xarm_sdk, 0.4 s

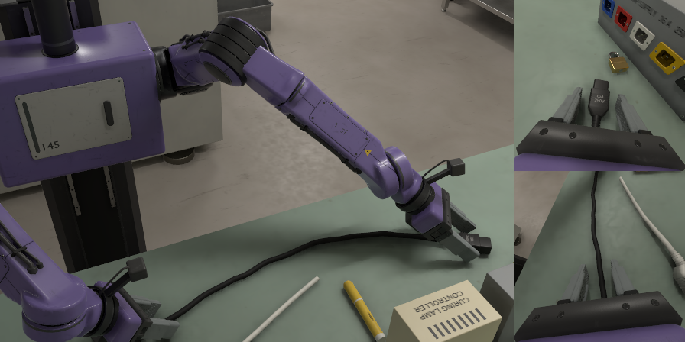R 548 47 20, -23 65 -72, 94 33 -1, 42. L 582 614 21, 44 65 -62, 83 -55 1, 62. Camera 1137 -20 777, -73 29 -62, 37 93 0
right.set_servo_cartesian([548.2, 47.3, 19.7, -179.5, -44.0, 108.8])
right.set_gripper_position(379)
left.set_servo_cartesian([582.2, 613.7, 21.2, 179.2, -51.6, 57.1])
left.set_gripper_position(559)

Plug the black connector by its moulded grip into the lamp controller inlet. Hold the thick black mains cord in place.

right.set_servo_cartesian([548.2, 47.3, 18.8, -179.6, -44.0, 108.9])
right.set_gripper_position(17)
left.set_servo_cartesian([582.2, 613.7, 20.1, 179.1, -51.7, 57.2])
left.set_gripper_position(198)
